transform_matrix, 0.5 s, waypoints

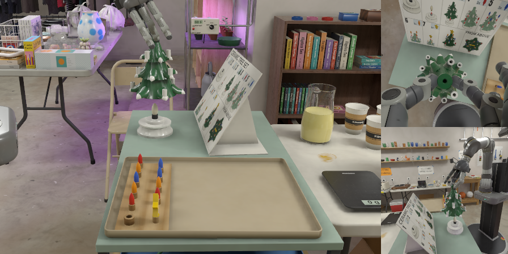R 613 164 346, 44 -10 -89, -14 -99 4, 19, tips 0 -22 175, 30 95 176, 0 20 178, -30 95 176. Base. Camera 193 -1164 555, 36 86 -36, 93 -38 2
matrix: 0.888 -0.142 0.438 0.613 -0.107 -0.989 -0.103 0.164 0.448 0.044 -0.893 0.346; gripper: 0.019; thumb: 0.000 -0.022 0.175; index: 0.030 0.095 0.176; middle: 0.000 0.020 0.178; ring: -0.030 0.095 0.176
base: 0.000 0.000 0.000

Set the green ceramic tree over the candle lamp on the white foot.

matrix: 0.887 -0.146 0.439 0.613 -0.111 -0.988 -0.103 0.182 0.449 0.043 -0.893 0.323; gripper: 0.004; thumb: 0.000 -0.011 0.171; index: 0.030 0.095 0.177; middle: 0.000 0.002 0.170; ring: -0.030 0.095 0.177
